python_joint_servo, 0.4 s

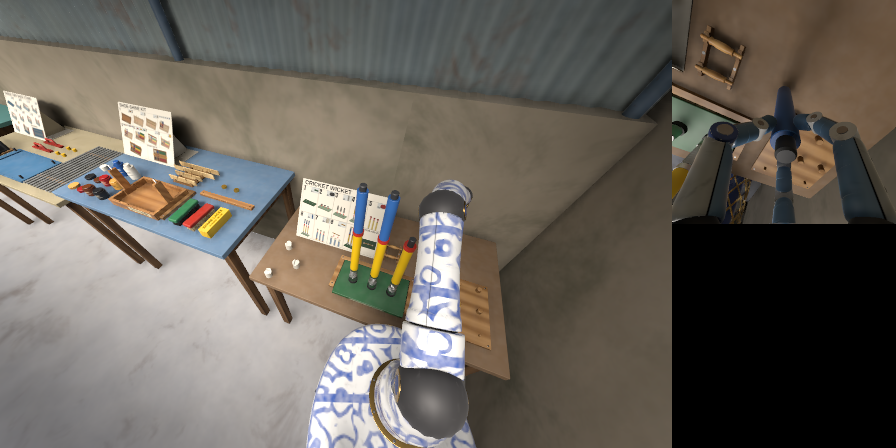R joints 10 65 -29 66 32 57 69, 598 -249 163, 0 0 -100, -36 -93 0, 25, tips 0 -18 146, 18 10 146, -20 12 146. Torso joints 574. Base. Camera 19 153 917, 66 2 -75, 2 -100 0
arm.servo_j([0.171, 1.138, -0.511, 1.147, 0.564, 0.988, 1.201])
arm.gripper.move(0.025)
arm.move_thumb(0.000, -0.018, 0.146)
arm.move_index(0.018, 0.010, 0.146)
arm.move_middle(-0.020, 0.012, 0.146)
torso.move(0.574)
base.move(0.000, 0.000, 0.000)

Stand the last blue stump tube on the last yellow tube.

arm.servo_j([0.138, 1.007, -0.572, 1.177, 0.543, 1.100, 1.163])
arm.gripper.move(0.010)
arm.move_thumb(0.000, -0.002, 0.138)
arm.move_index(-0.003, -0.001, 0.134)
arm.move_middle(-0.001, 0.001, 0.135)
torso.move(0.576)
